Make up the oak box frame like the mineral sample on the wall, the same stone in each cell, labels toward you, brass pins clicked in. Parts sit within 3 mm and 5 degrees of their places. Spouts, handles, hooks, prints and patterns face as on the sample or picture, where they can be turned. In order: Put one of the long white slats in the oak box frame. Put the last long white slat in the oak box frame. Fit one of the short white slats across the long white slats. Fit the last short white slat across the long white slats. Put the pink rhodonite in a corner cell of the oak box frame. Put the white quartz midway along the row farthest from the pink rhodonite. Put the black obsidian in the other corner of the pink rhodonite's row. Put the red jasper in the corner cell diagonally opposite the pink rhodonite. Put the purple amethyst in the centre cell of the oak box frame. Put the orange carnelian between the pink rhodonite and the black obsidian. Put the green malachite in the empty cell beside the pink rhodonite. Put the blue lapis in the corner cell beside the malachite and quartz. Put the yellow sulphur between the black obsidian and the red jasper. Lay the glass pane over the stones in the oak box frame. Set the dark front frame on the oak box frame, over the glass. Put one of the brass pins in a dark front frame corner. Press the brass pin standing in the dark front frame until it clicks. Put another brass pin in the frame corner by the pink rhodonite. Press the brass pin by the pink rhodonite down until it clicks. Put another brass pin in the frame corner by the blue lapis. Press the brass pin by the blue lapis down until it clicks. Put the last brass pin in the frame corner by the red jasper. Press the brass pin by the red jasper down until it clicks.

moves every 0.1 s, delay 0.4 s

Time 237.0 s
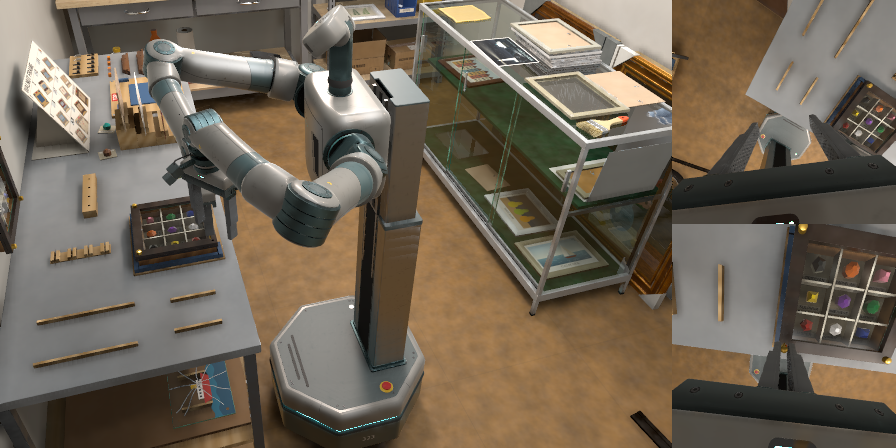C539 R416778584500600501470499595012e384684658 L433732532500600500417500555090e490670470

hold
R500499502
hold
hold
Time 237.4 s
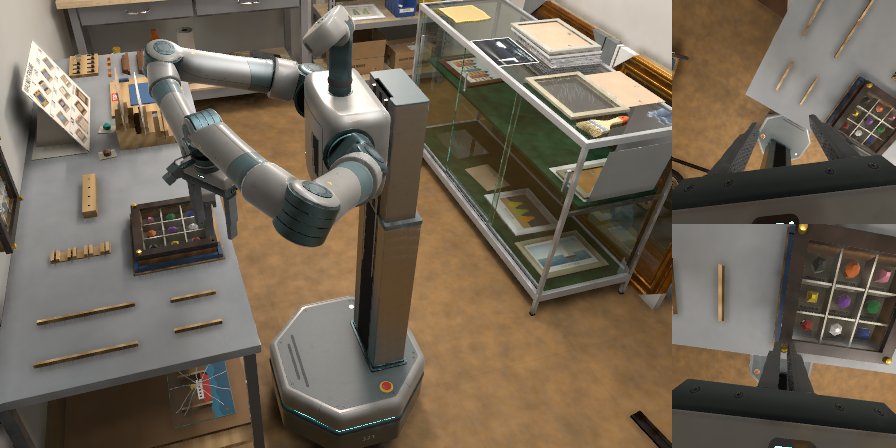C539 R416778584500600500470500595012e384684658 L433732532500600500417500555090e490670470

hold
R501500501
R502501502
R503503503
R505504504
R504505503
R503505502
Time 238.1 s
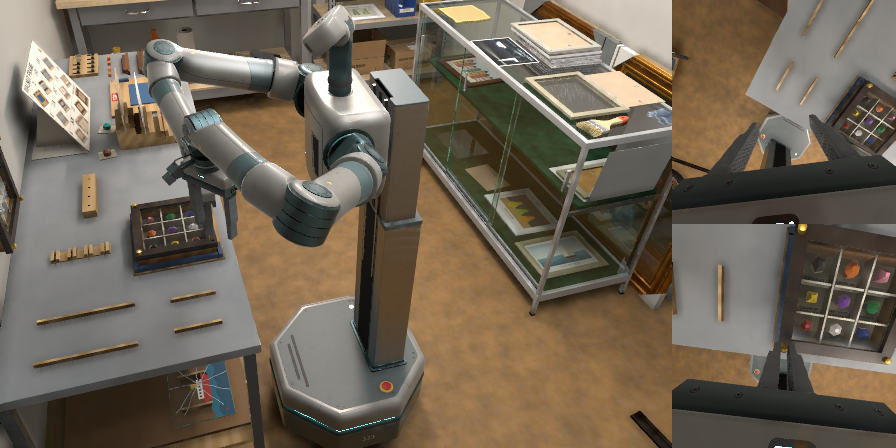C539 R416778584500600500470500595012e384684658 L433732532500600500417500555090e490670470

R501506502
R501506502
R501507502
R501506501
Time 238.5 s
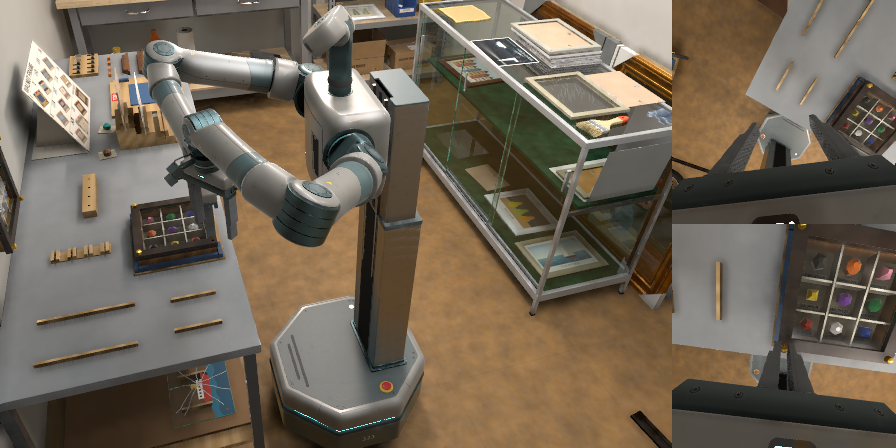C539 R417779585500600500470500596012e383685658 L433732532500600500417500555090e490670470

R501499501
hold
hold
hold
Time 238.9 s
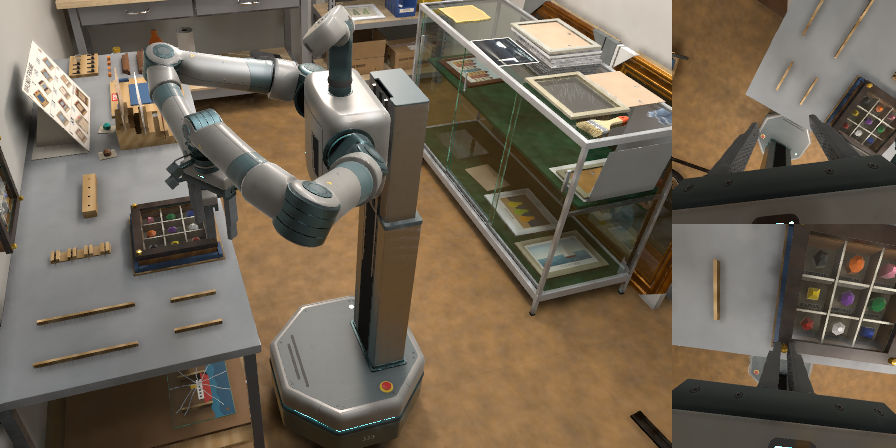C539 R417782585500600500470500596012e383687657 L433732532500600500417500555090e490670470

hold
hold
R500503501
R500509502
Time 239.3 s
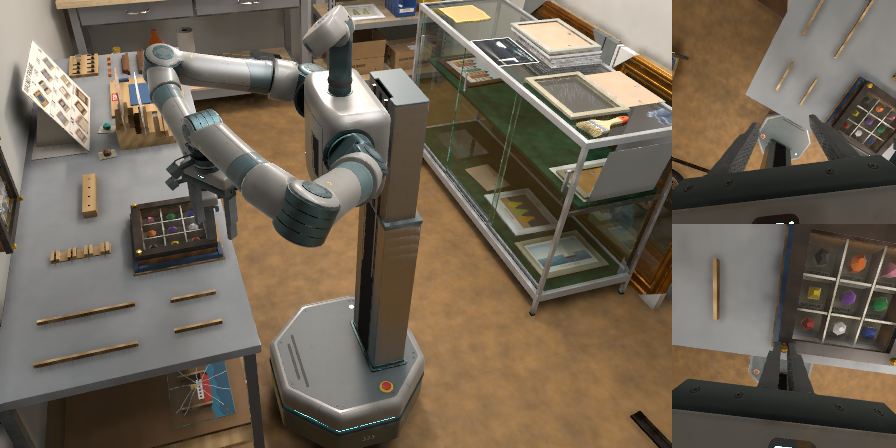C539 R418782585500600500470500595012e383687657 L433732532500600500417500555090e490670470

R501510502
hold
hold
hold
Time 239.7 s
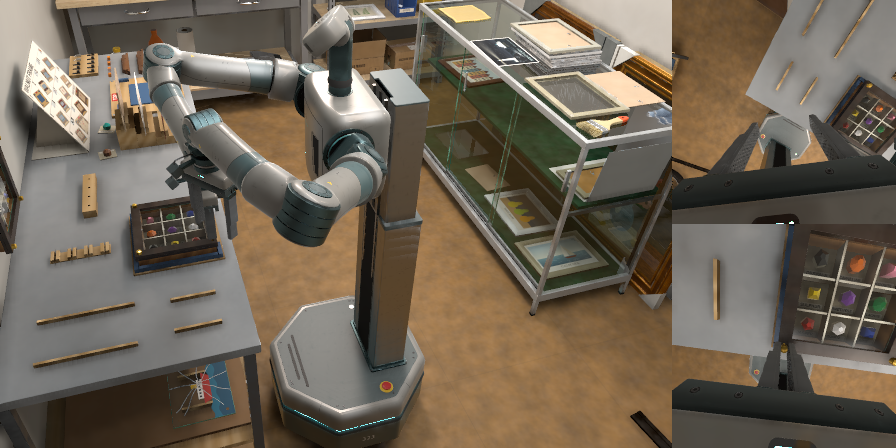C539 R417782585500600500470500596012e383687657 L433732532500600500417500555090e490670470

R500501502
R500499502500500500510
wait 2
R502498501
R502497501
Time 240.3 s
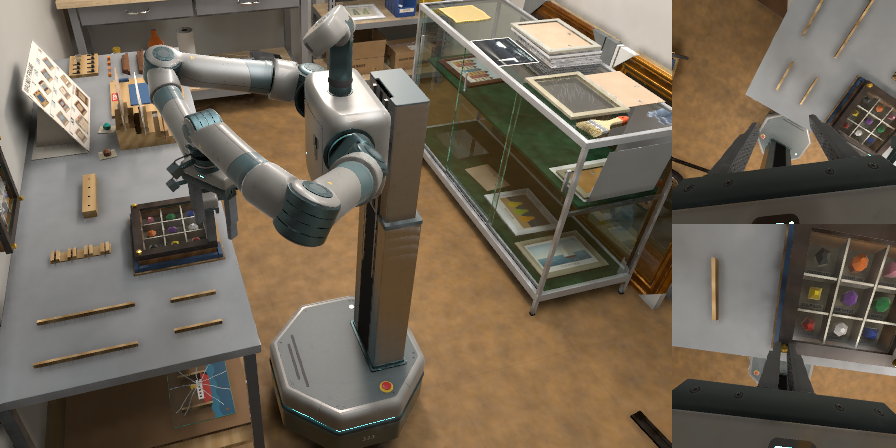C539 R418783585500600500470500595012e383688657 L433732532500600500417500555090e490670470

R501491501
R501485501
R501486501
hold
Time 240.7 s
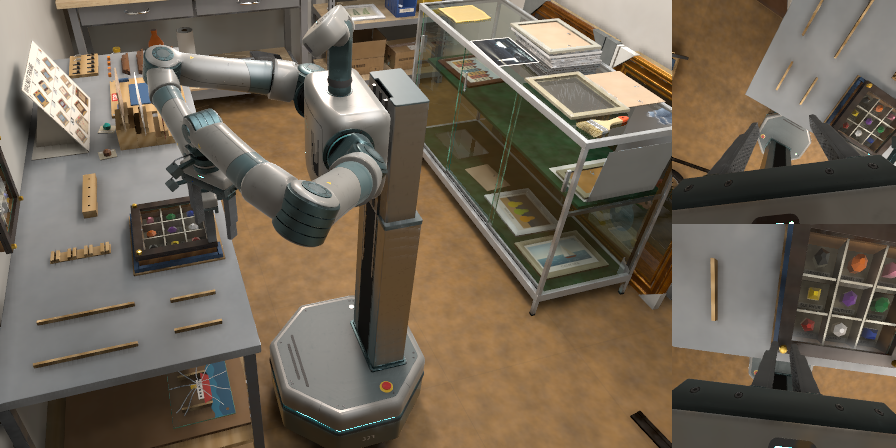C539 R417783585500600500470500595022e383688657 L433732532500600500417500555090e490670470

hold
hold
R500499501500500500478
hold
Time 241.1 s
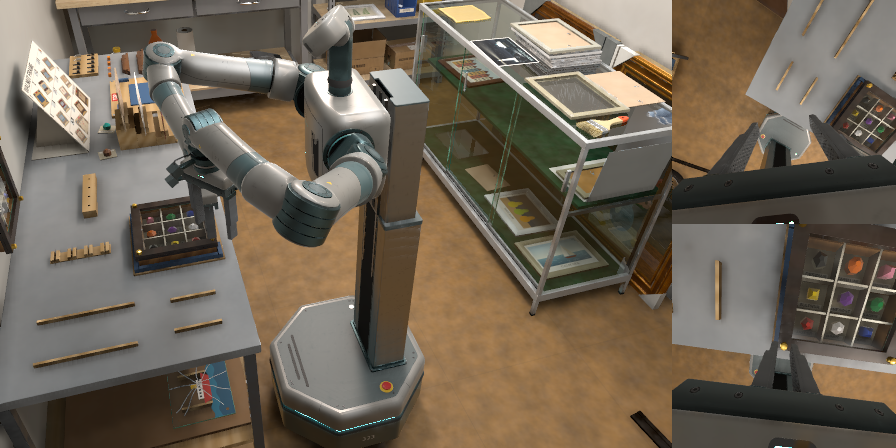C539 R417780585500600500470500595022e383686658 L433732532500600500417500555090e490670470

hold
hold
R501501502
R501504502
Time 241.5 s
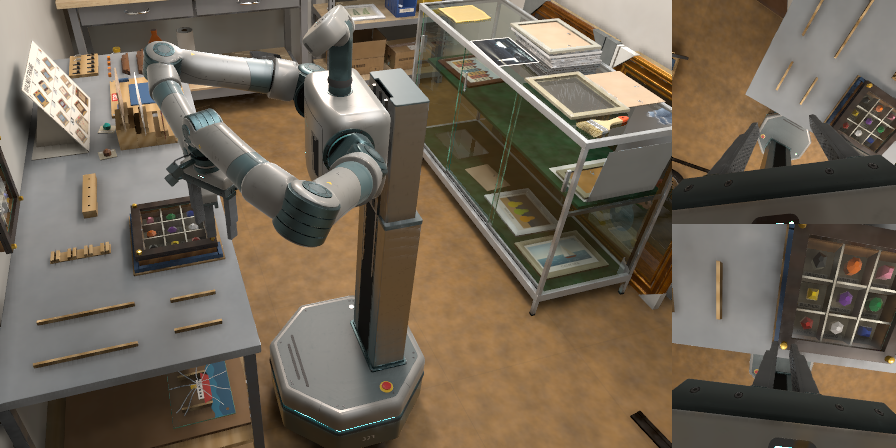C539 R417779585500600500470500595005e383686658 L433732532500600500417500555090e490670470

R501507501
R501508501
R501508501
R500508501
R500510502
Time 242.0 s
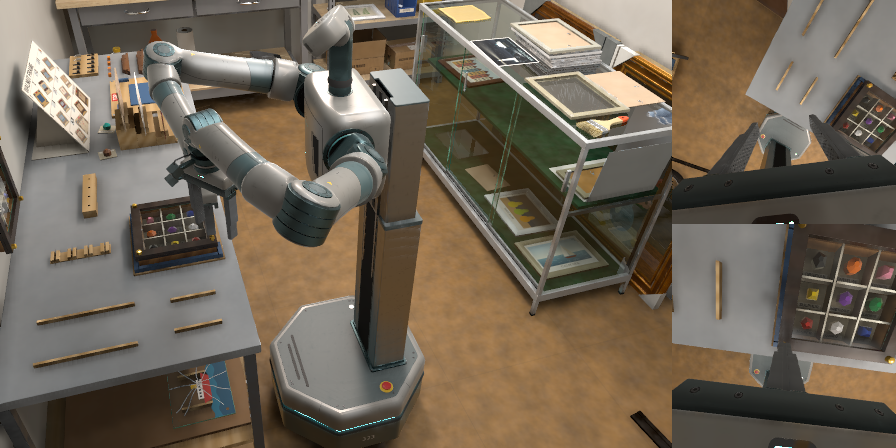C539 R417780585500600500470500595000e383686658 L433732532500600500417500555090e490670470

R500512502
R500513502
hold
hold
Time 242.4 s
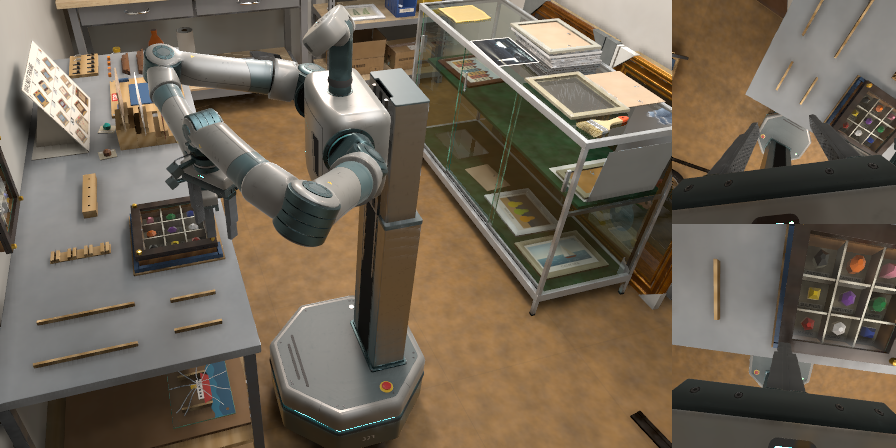C539 R418782585500600500470500595000e383687658 L433732532500600500417500555090e490670470

hold
R499496502
R499484505500500500540
R495472517500500500540e501479521
R493464532500500500540
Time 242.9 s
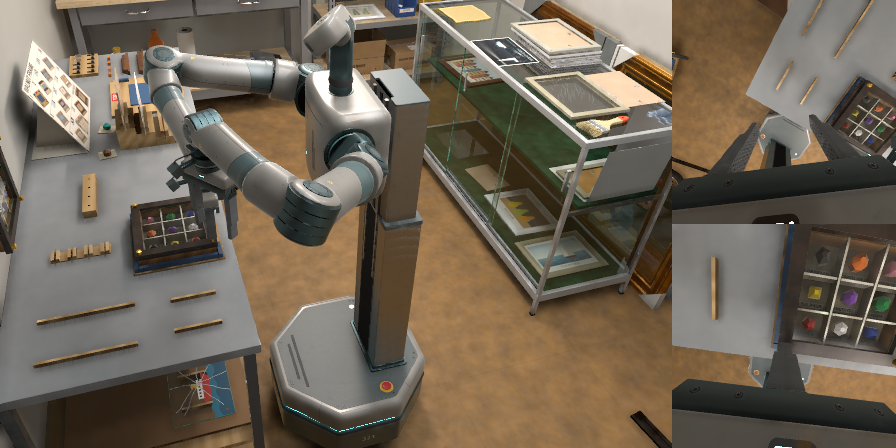C539 R418783585500600500470500595000e383689657 L434732532500600500417500555090e490670470

R490464544500500500537
R489466549
R487468550500500500500
R487469550
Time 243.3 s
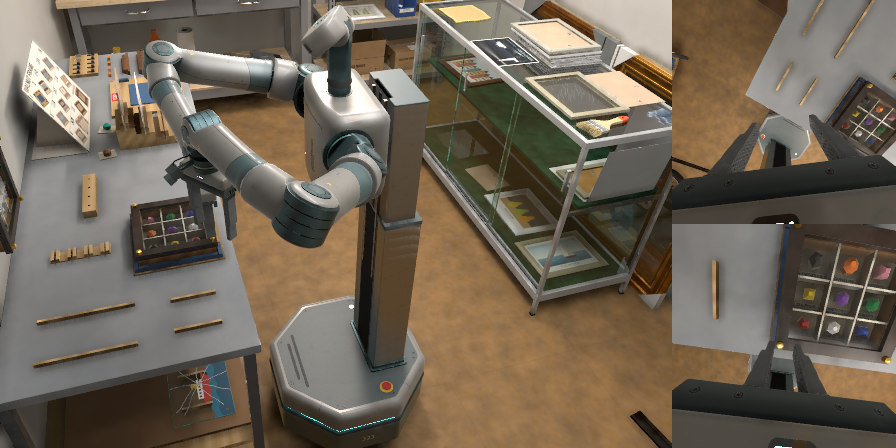C539 R416778588500600500470500595043e383686660 L433733532500600500417500555090e490670470

R488469549
R489470547e512486555
R491475539
R493482529
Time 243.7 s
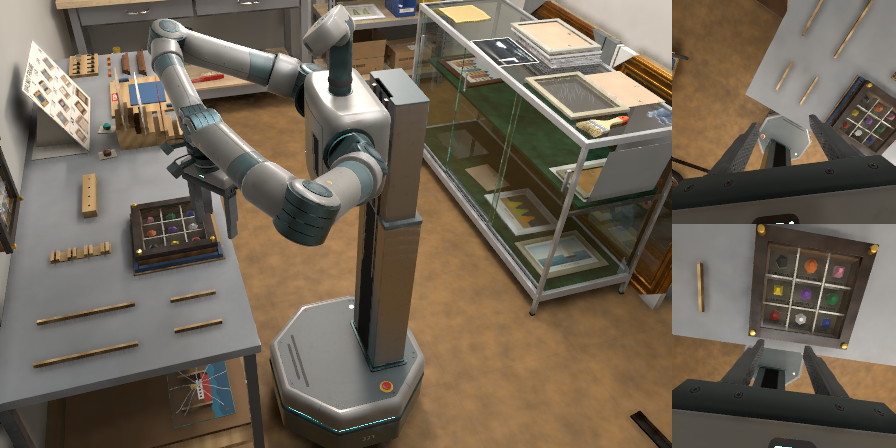C539 R412766605500600500470500595071e383678679 L433732532500600500417500555090e490670470

R497490516
hold
hold
R501499501
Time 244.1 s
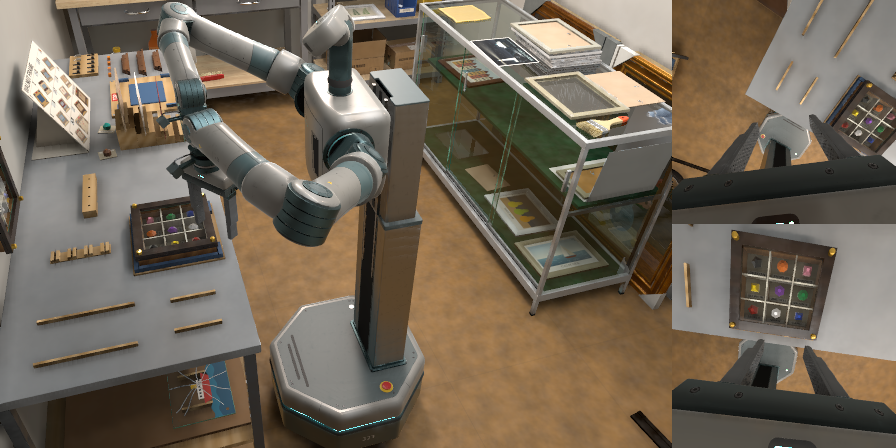C539 R408756620500600500470500595071e387673700 L433732532500600500417500555090e490670470

hold
hold
hold
hold
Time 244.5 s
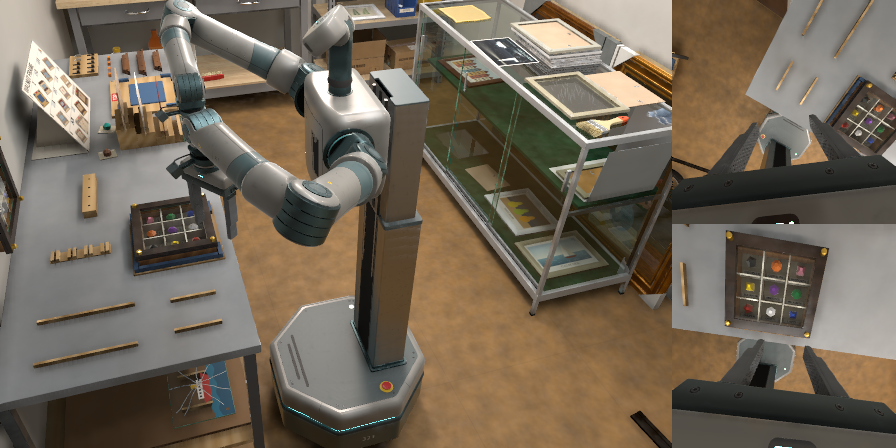C539 R407754623500600500470500595071e388672704 L433732532500600500417500555090e490670470

hold
hold
R501500501
hold
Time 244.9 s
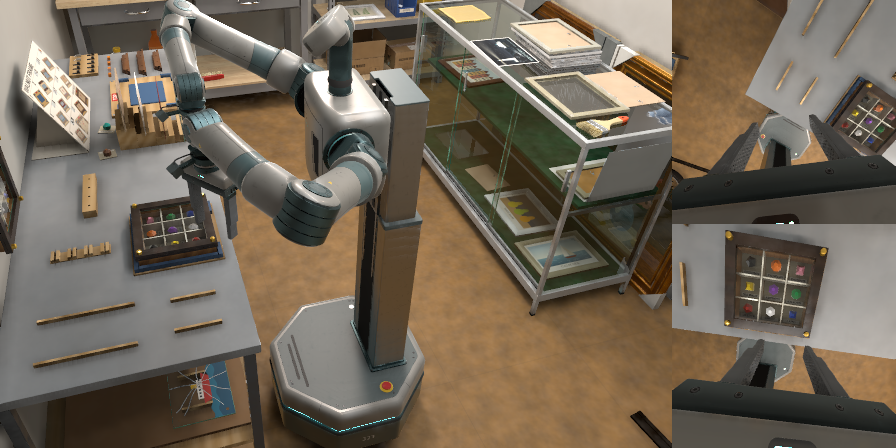C539 R407754623500600500470500595071e388672704 L433732532500600500417500555090e490670470

hold
hold
hold
hold
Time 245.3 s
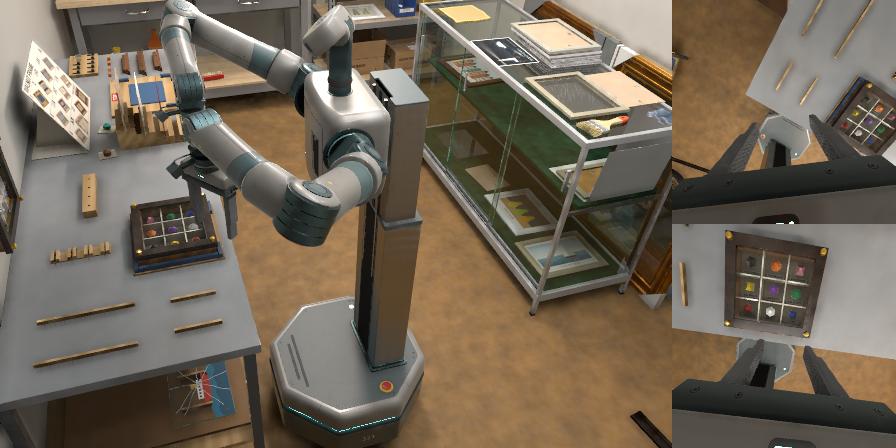C539 R407754623500600500470500595071e388672704 L433732532500600500417500555090e490670470

done
